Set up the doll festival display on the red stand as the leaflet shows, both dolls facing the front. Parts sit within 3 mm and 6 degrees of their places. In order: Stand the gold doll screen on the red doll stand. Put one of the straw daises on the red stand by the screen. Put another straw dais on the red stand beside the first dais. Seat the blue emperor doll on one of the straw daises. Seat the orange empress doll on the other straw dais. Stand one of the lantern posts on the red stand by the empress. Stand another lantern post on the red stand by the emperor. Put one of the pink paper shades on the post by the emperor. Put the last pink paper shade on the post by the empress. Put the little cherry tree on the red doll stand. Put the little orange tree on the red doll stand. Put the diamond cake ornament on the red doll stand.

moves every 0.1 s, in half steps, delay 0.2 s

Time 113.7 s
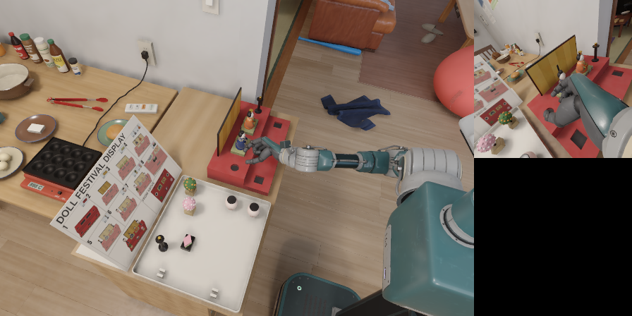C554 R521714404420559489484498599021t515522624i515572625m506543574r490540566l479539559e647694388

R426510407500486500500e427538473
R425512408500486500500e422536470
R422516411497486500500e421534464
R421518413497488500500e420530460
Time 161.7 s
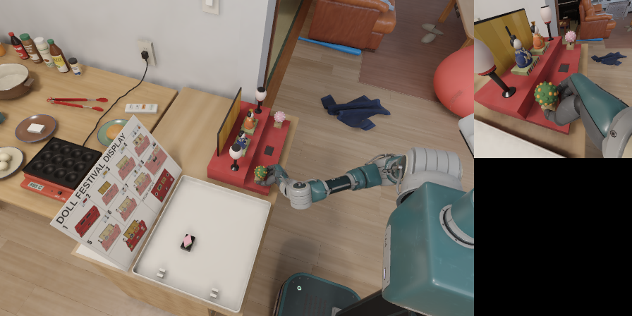C554 R537741401433571522531501595017t515525624i515568625m506545562r490542556l478542551e641699385

hold
Rt501513497i501487497r500501500
Rt500504499i500496499
Rt500499500i500501500r500499500
Rt500499500r500499500
Rt500498500i500501500
R502498497t500498500i500502500
R512488494t500494500i500506500m500499502r500500501l500499501
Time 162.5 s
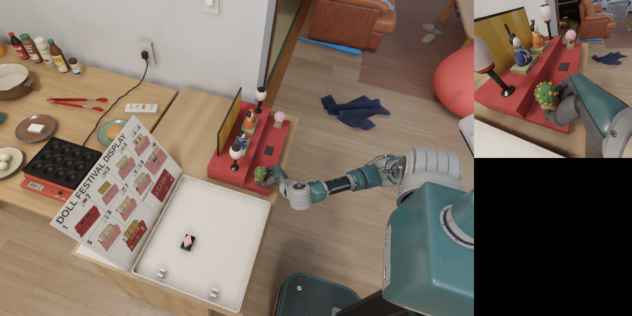C554 R537742400433571522531501595019t515523624i515570625m506545562r490542556l478542551e641699385

R524474488t500492500i500510500m500499506r500498503
R538462477500496500500t500494500i500507500r500499506l501498505e535474514
R545460459500492500500i500503500m500500506r500499504l501499504e540468516
R530468432501484498500m500500506r500500503l501499506e531480506
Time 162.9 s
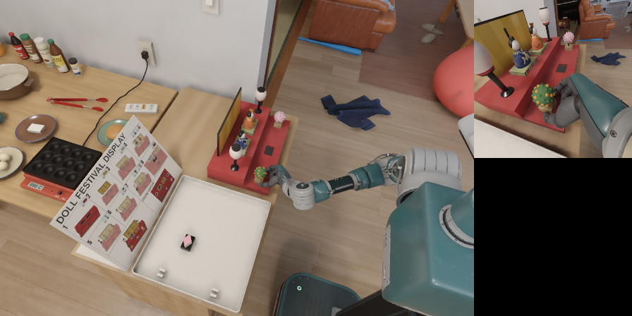C554 R540739399433571521531501595029t515517624i515578625m506544566r490540558l478541552e643698385

R506480408501476498500r500500502e510502490
R470492398501468498500m500500503r500500502l500499503e484520485
R444496406501464496500r500500502e463526486
R424498418501462496500r500500502l500500501e448526492
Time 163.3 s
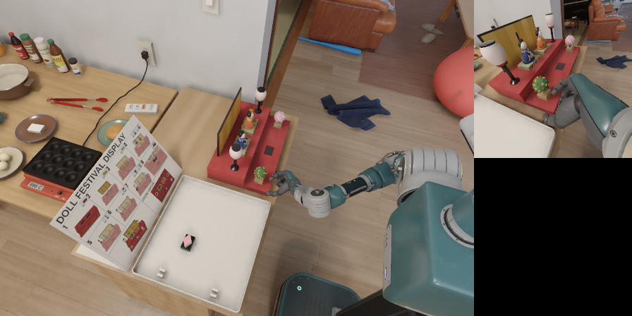C554 R545734385432572513519500598031t515515624i515579625m506544573r490540563l479539558e648695386

R417498428501460496500m500500501r500500502e440522499
R411500435500460497500r500500502e435518505
R406500445500460497500e430512509
R403500452500460497500e425508512
